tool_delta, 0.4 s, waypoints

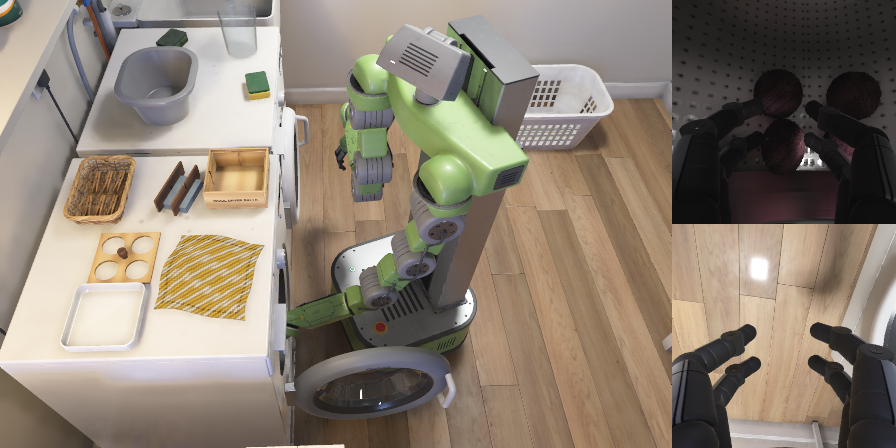R 63 1493 1444, -1 100 3, -98 0 -19, 50, tips 18 -33 146, 18 33 147, -18 33 147, -18 -33 146. L -298 1642 726, -61 79 -2, -3 0 100, 39, tips 18 27 147, 18 -28 147, -18 -28 147, -18 28 146. Base. Camera 1914, 0 79 61, 100 0 0

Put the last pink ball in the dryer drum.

R500500500500500500501t500500500i500500500m500500500r500499501 L500500500500500500523t500511500i500489500m500493499r500508500 B500500500
